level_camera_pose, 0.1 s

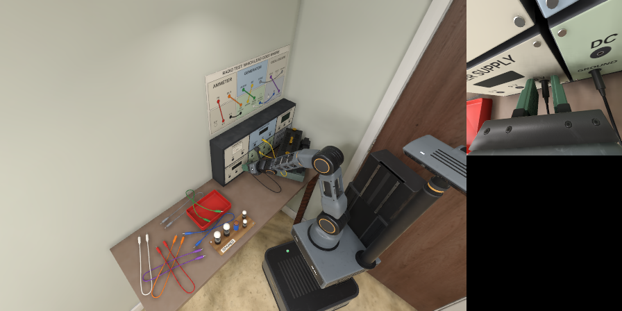R 85 963 938, -70 52 49, 69 28 67, 25. Base. Camera 1039, 1 68 73, 100 -1 0
R521741485430552549569528567025 B500500500

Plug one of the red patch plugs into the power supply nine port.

R522741484431553549569528567025
